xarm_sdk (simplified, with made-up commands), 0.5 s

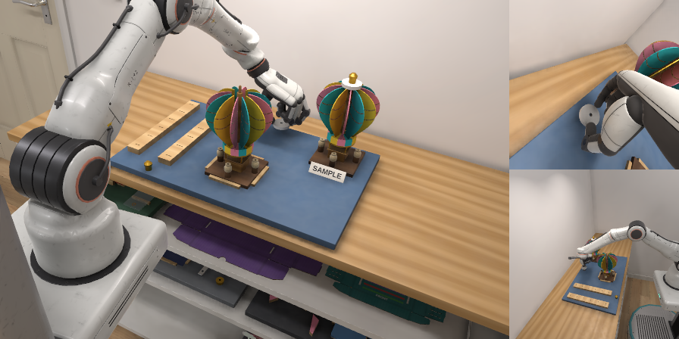R 773 -196 907, 0 0 -100, 19 -98 0, 24, tips 24 34 155, 24 96 157, 9 63 93, -14 59 83, -30 58 75. Base. Camera -405 -441 1613, 78 21 -59, 30 -95 5
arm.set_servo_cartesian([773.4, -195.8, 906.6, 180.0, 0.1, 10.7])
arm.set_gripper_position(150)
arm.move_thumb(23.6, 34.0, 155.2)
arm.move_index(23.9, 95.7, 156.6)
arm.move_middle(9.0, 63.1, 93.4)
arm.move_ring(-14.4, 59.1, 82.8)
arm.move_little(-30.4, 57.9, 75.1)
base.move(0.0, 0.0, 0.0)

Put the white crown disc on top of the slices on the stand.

arm.set_servo_cartesian([770.0, -189.6, 922.6, 181.1, 0.5, 16.1])
arm.set_gripper_position(54)
arm.move_thumb(23.6, 37.4, 154.2)
arm.move_index(24.1, 92.1, 155.5)
arm.move_middle(9.1, 62.6, 94.5)
arm.move_ring(-14.4, 59.2, 83.4)
arm.move_little(-29.9, 57.7, 75.2)
base.move(-0.1, -0.2, 0.0)
